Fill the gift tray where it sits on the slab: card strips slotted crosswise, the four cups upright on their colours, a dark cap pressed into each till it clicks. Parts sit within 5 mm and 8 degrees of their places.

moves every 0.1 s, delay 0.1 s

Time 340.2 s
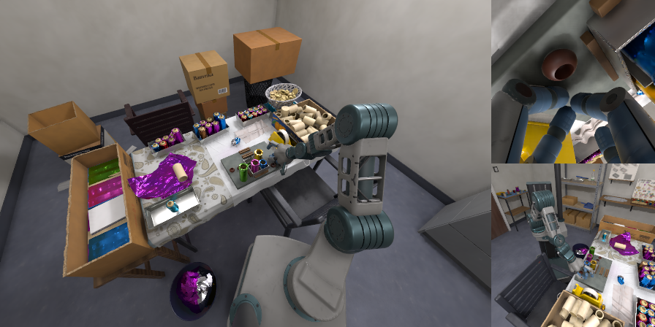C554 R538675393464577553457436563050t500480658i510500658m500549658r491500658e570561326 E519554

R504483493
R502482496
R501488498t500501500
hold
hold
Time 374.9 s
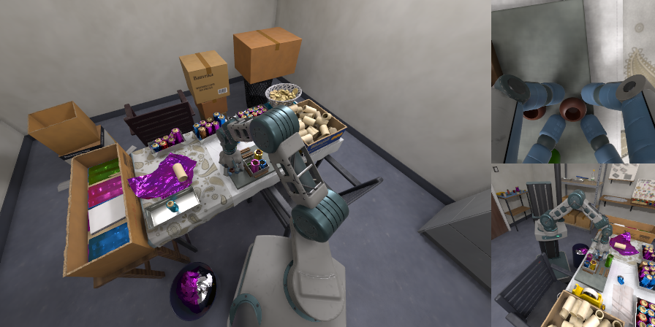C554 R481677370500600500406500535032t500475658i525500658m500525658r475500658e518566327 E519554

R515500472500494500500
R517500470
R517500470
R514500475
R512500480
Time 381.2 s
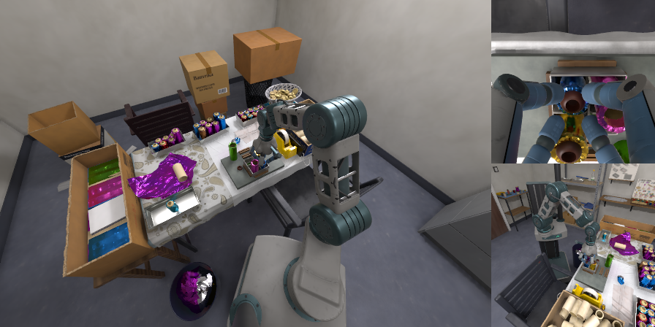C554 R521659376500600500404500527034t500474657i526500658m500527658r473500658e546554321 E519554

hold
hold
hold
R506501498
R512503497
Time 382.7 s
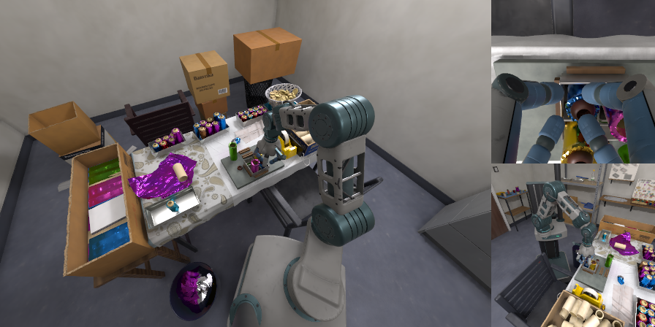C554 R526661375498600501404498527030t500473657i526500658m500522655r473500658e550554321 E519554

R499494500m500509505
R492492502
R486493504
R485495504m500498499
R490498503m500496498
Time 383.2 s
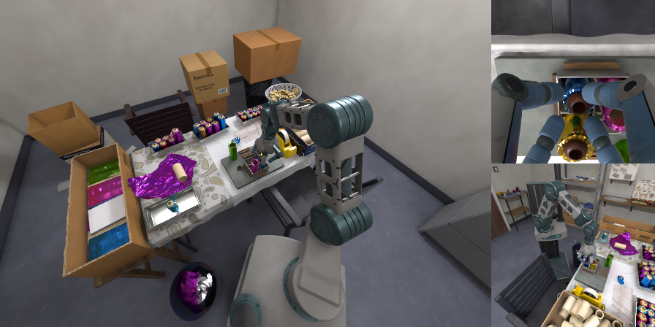C554 R521658376500600500404500527038t500473657i526500658m500530659r473500658e547554320 E519554

hold
hold
hold
hold
hold
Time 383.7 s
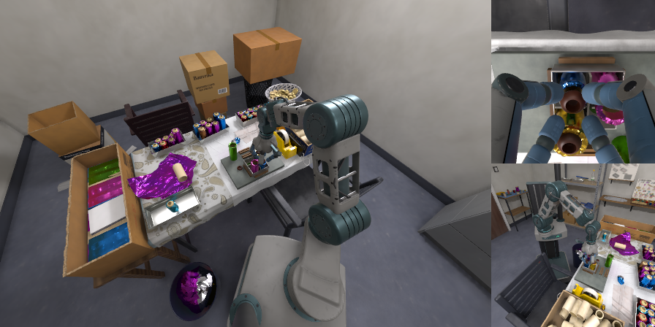C554 R521658376500600500404500527035t500473657i526500658m500527658r473500658e546554321 E519554

hold
hold
hold
hold
hold
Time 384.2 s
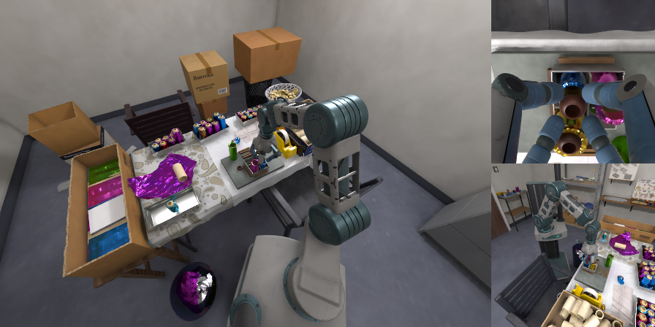C554 R521658376500600500404500527035t500473657i526500658m500527658r473500658e546554321 E519554

hold
hold
hold
R500504500t500498500i502500500m500502500r498500500
R501509500
R501511500i502500500
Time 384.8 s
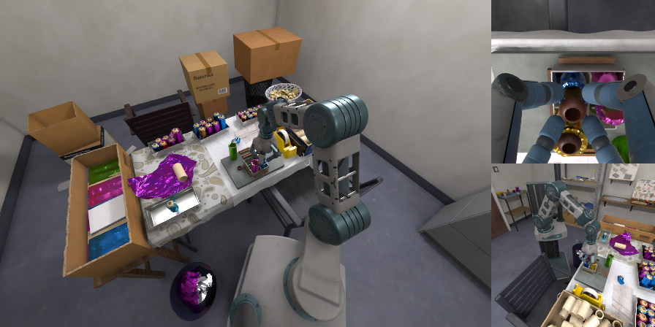C554 R521659377500600500404500527036t500472657i527500658m500528658r473500658e546555322 E519554

R501511500
hold
hold
R500500499
hold
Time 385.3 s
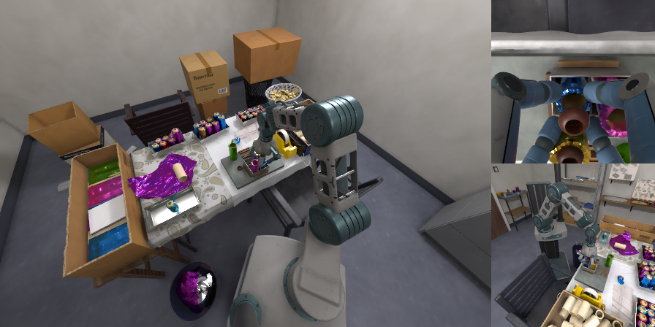C554 R521662376500600500404500527038t500471657i528500658m500529658r471500658e545556323 E519554

hold
Rt500504500i495500500m500494500r506500500
hold
Rt500504500i495500500m500494500
Rt500504500i495500500m500495500r505500500
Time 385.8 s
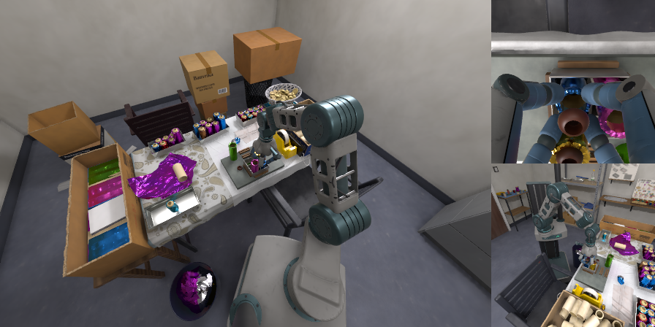C554 R521662376500600500404500527029t500475657i524500658m500523658r476500658e545556322 E519554

Rt500504500
Rt500502499i495500498m500495498r505500498
Rt500509496i485500493m500485493r515500493
Rt500503499i495500498m500495498r506500498
Rt500506498i490500496m500490496r510500496
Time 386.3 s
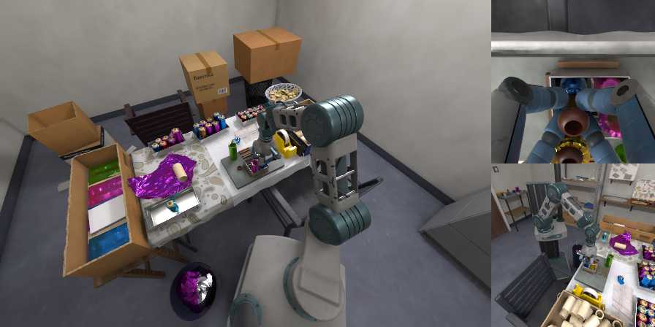C554 R521662376500600500404500527010t500483655i513500654m500512654r488500654e545556322 E519554

Rt500508496i488500493m500488493r512500493
Rt500497502i507500503m500508503r492500503
Rm500509504
Rr491500504
hold
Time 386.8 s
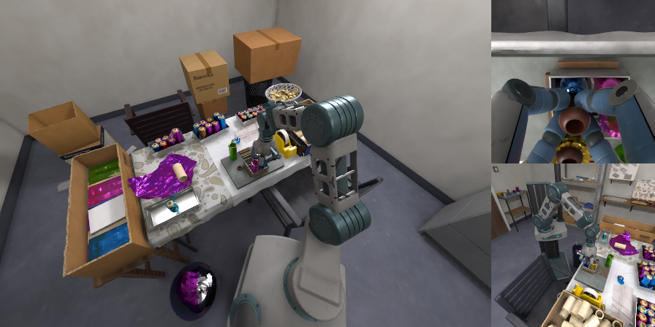C554 R521662376500600500404500527018t500481657i518500657m500518657r482500657e545556322 E519554

Ri492500498r509500498
Ri491500498r509500498
Ri491500498r509500497
Ri491500498r510500497
Ri491500497r510500497
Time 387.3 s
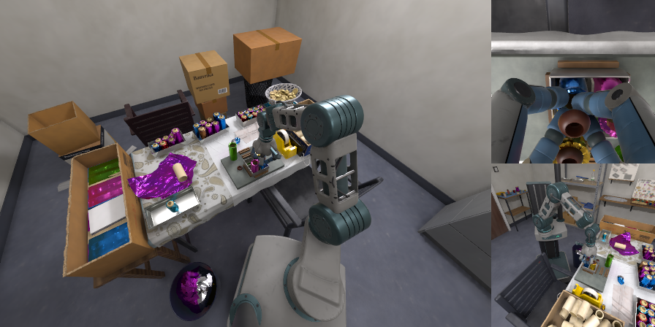C554 R521662376500600500404500527020t500480657i510500655m500520658r490500655e545556322 E519554

Ri490500496r509500496
Ri488500494r511500494
Ri487500492r513500492
Ri486500492r514500492
Ri486500491r514500491
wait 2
R500503500
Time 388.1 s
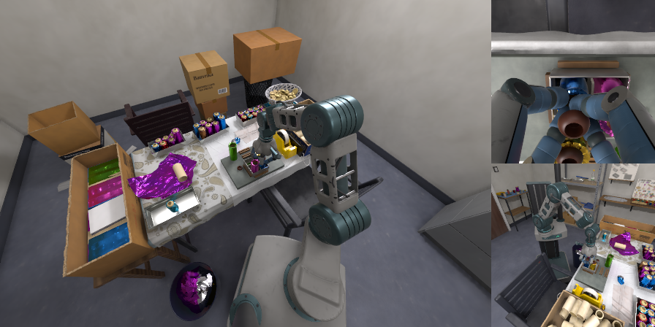C554 R521662376500600500404500527020t500481657i508500655m500520657r492500655e545556322 E519554

R500505500
hold
Ri490500494r510500494
Ri487500492r513500492
Ri486500491r514500491
hold
Rt500509501m500494500
hold
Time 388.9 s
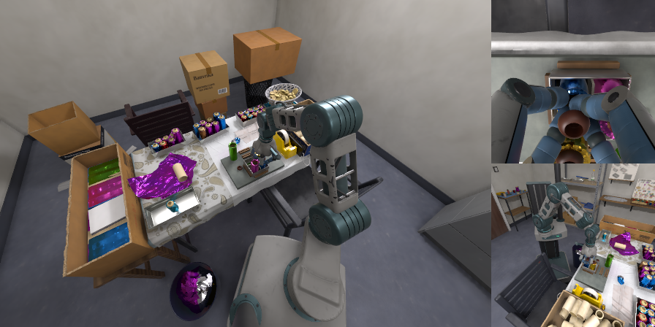C554 R521663376500600500404500527019t500482657i508500655m500520658r492500655e545556323 E519554

hold
Rt500506499i488500493m500491498r512500493
Ri492500496r508500496
Ri494500497r506500497
hold
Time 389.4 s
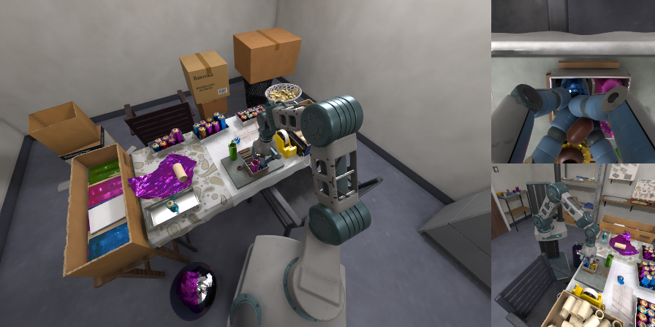C554 R521662377500600500404500527017t500483660i507500655m500520660r493500655e545556323 E519554

hold
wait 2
R500499501t500503499i497500499m500496499r503500499
R500494500t500501500i499500500m500501500r501500500
R500488500t500497500i503500500m500502500r497500500
R500486499t500496500m500504500
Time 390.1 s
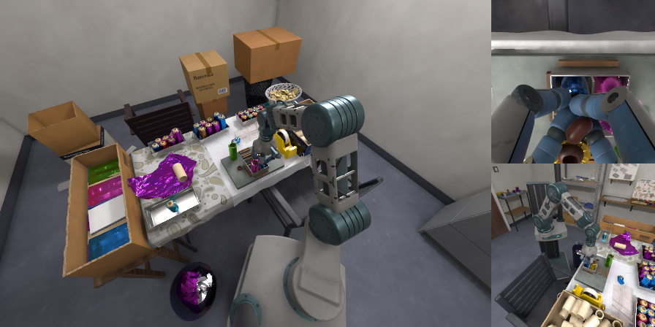C554 R521660376500600500404500527018t500483660i509500656m500521660r491500656e546555321 E519554

R500491500t500496499i503500500m500501499r497500500
Rt500500498i504500501m500496498r496500501
Rt500503498i504500502m500494498r496500502
hold
Rt500503499i502500501m500496499r498500501
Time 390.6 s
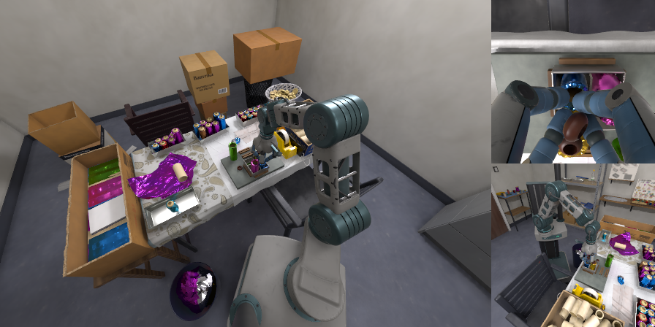C554 R521658376500600500404500527016t500483658i514500657m500518659r487500657e546554321 E519554

Rm500498499r498500501
hold
Ri501500500
hold
hold
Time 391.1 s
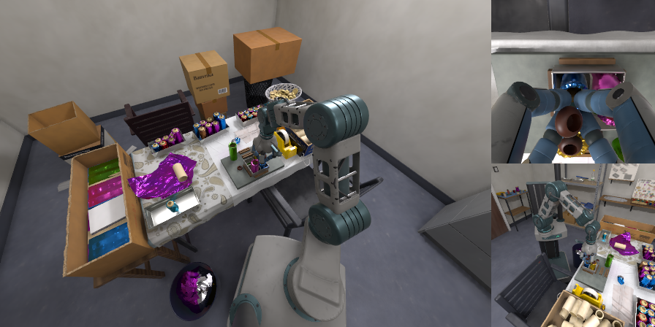C554 R521658376500600500404500527013t500484658i515500657m500516658r485500657e546554321 E519554

hold
R498492500
R495484498
R486481492
R477486486
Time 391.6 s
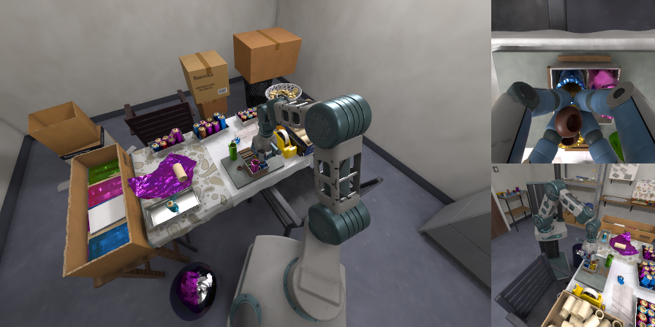C554 R518653375500600500404500527013t500484658i515500657m500516658r485500657e546552318 E519554

R476496486
R482505489
R491510494
R497510498
R500506500
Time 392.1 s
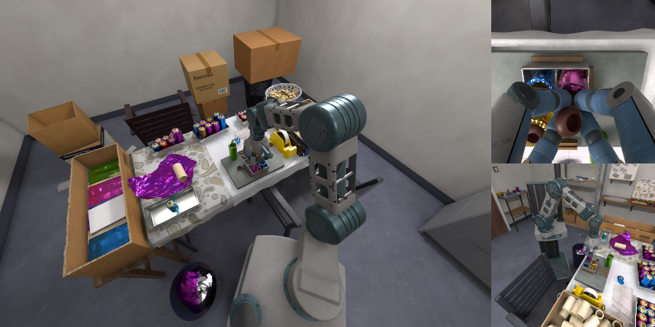C554 R511654370500600500404500527013t500484658i515500657m500516658r485500657e542552317 E519554

hold
hold
Ri496500501r494500500
hold
Ri497500500r494500500
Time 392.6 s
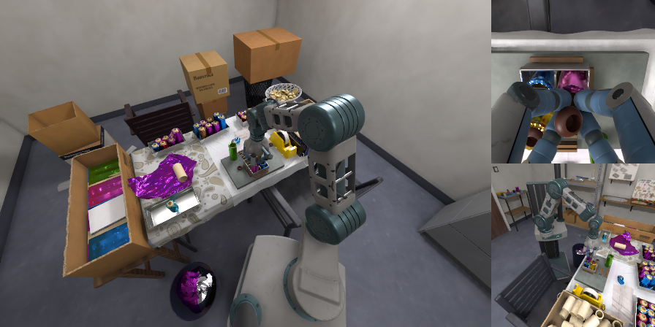C554 R511655370500600500404500527013t500484658i513500658m500516658r481500657e542552317 E519554

Rr494500500
Rr493500500
Rr493500500
Rr494500500
Rr496500500
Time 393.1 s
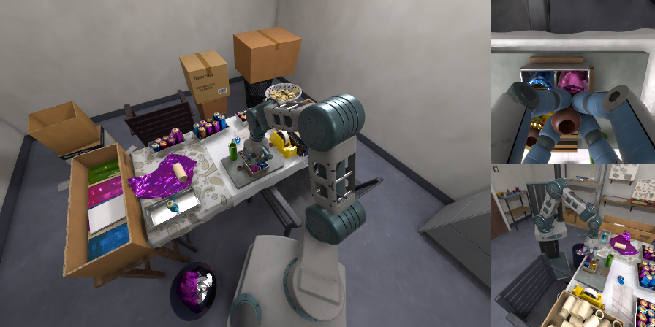C554 R511655370500600500404500527013t500484658i512500657m500516658r472500658e542552317 E519554

hold
hold
hold
hold
hold
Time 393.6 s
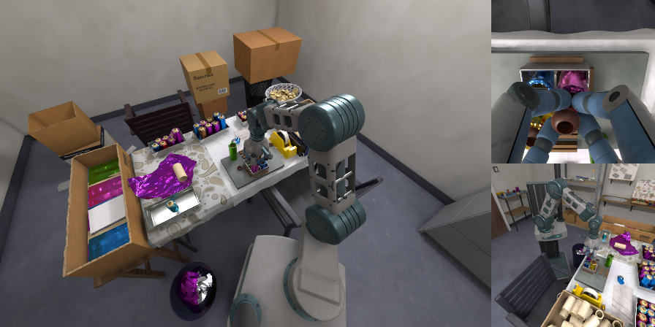C554 R511655370500600500404500527013t500484658i512500657m500516658r470500658e542552317 E519554

hold
Rt500498500i498500500m500502500r506500500
hold
hold
hold
hold
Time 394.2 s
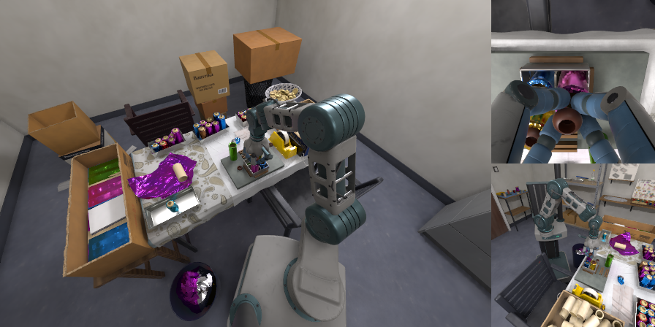C554 R511655370500600500404500527016t500482658i510500657m500518658r475500658e542552317 E519554

hold
hold
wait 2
Rt500498500i506500500m500502500r507500500
hold
hold
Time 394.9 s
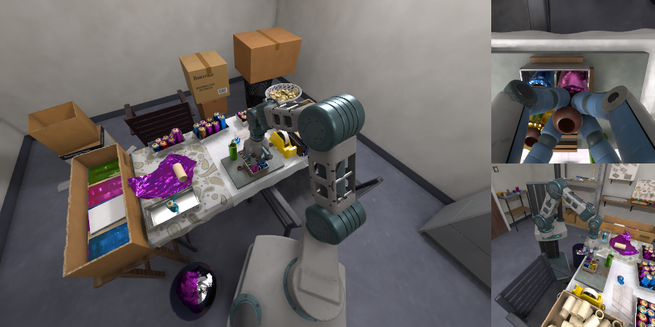C554 R511655370500600500404500527019t500481658i514500657m500519658r480500658e542552317 E519554

Rr502500500
hold
hold
hold
hold
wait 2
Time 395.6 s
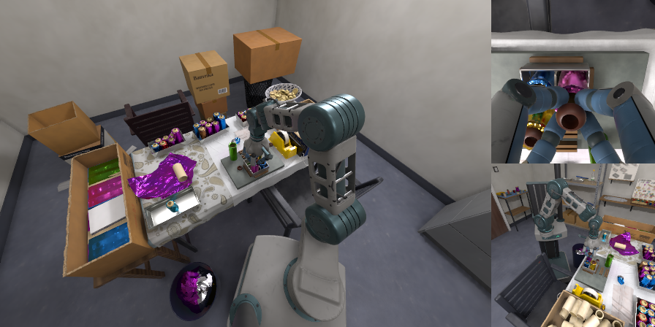C554 R511655370500600500404500527020t500480658i516500657m500520658r482500658e542552317 E519554

hold
hold
Ri503500500r499500500
Rt500493500i511500500m500507500r492500500
Ri510500500
hold
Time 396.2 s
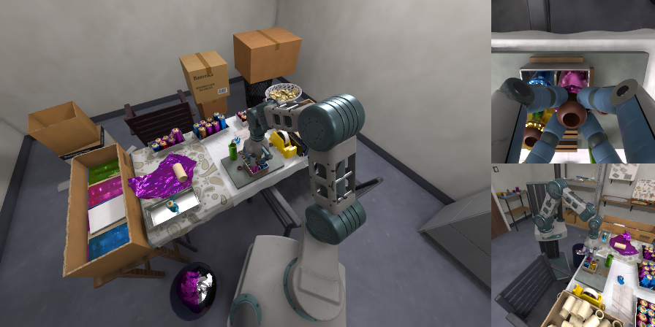C554 R511655370500600500404500527030t500475658i523500658m500524658r477500658e542552317 E519554

hold
hold
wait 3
R500497500
R500493500
R500489500
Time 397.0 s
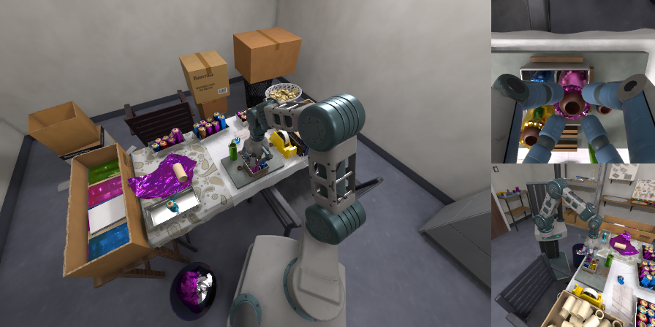C554 R511654370500600500404500527034t500473658i526500658m500526658r474500658e542552317 E519554

R500488500
R500491500
hold
hold
R500500499
R498501494
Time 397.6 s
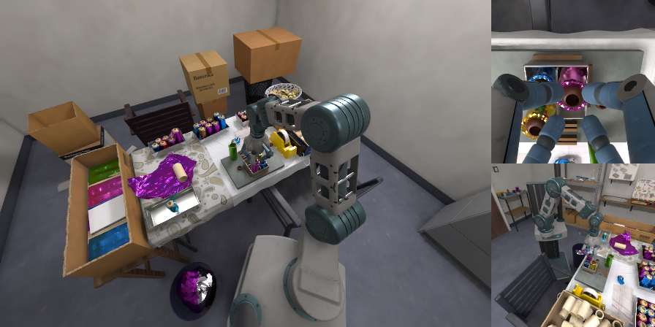C554 R511650370500600500404500527034t500473658i526500658m500526658r474500658e543551315 E519554

R497503488
R496505485
R496507486
R498508492
R500509498
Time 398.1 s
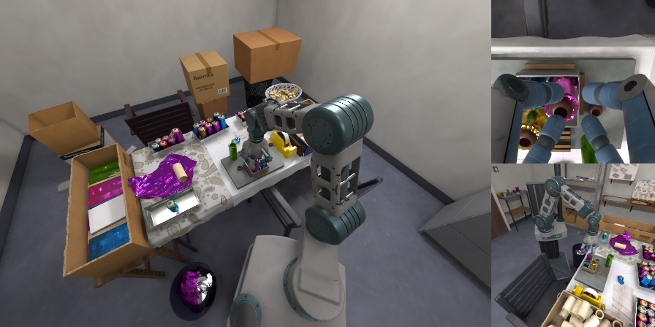C554 R509653365500600501404500527034t500473658i526500658m500526658r474500657e543550313 E519554

R501511502r499500500
R501512502r497500501
R501511500r495500503
Rr493500505
R500503497r491500506
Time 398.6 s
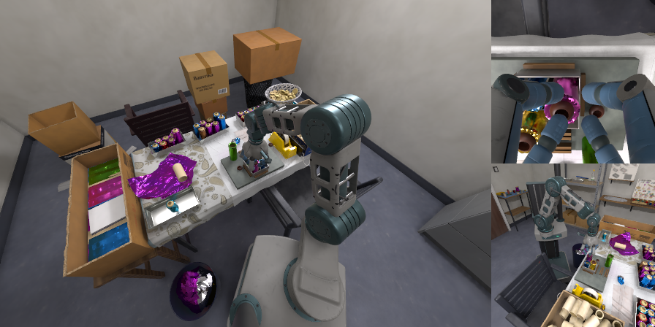C554 R509654366500600502404499527034t500473658i526500658m500526658r479500654e542550314 E519554

R500497497r490500506
R501494501r490500505
R502492507r492500504
R503493513r497500501
R504495515r503500499
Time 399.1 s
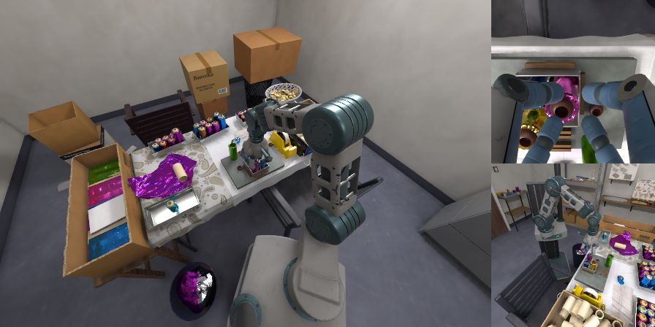C554 R510651367500600500404500527034t500473658i526500658m500526658r469500660e543550314 E519554

R504498510r505500498
Rr504500498
R500499500
hold
hold
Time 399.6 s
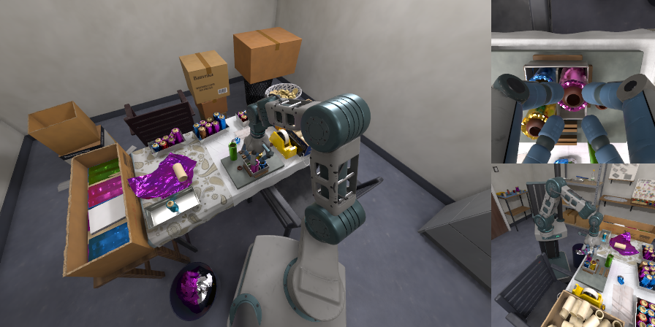C554 R511650370500600500404500527034t500473658i526500658m500526658r473500658e543551315 E519554

R496499503500501500500
R489499506500502500500
R477503511500505500500
R467508516500507500500
R460512520500508500500
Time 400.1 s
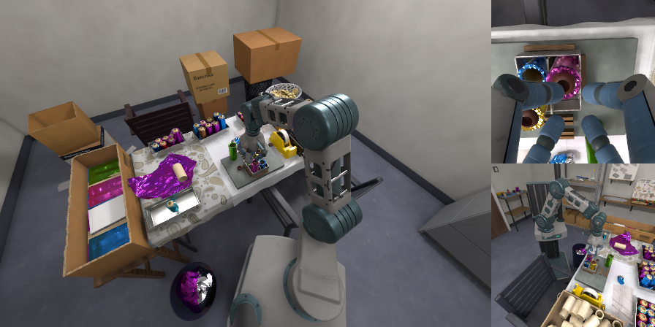C554 R502651375500600500406500533034t500473658i526500658m500526658r473500658e536554320 E519554

R459516520500508500500
R466524516500507500500
R475530512501505500500
R487528507
R495521503
